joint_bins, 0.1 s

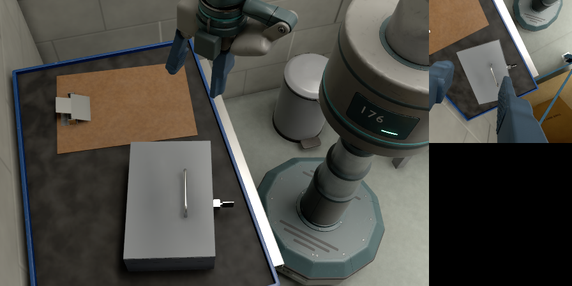R joints 34 17 106 2 54 -33, 458 -277 333, 6 0 -100, 3 100 0, 64. Torso joints 408. Camera 873 -76 908, -47 -22 -85, -48 88 4

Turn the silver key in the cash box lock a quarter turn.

125 126 142 133 103 133 68 128
